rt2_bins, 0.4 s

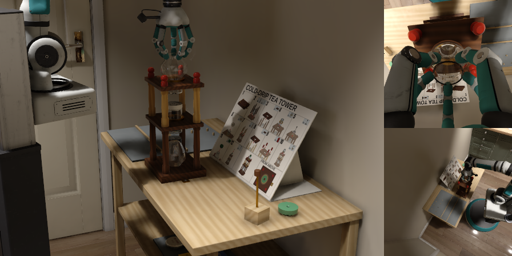R 425 -147 406, 0 0 -100, 97 25 0, 54, tips 0 -32 146, 31 -10 146, 20 29 147, -22 30 146, -32 -11 147. Base. Camera -581 -1522 715, 59 75 -31, 79 -62 0

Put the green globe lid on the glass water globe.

0 137 97 151 128 128 123 121 128 115 129 140 124 128 135 136 128 121 137 128 117 124 129 128 128 128
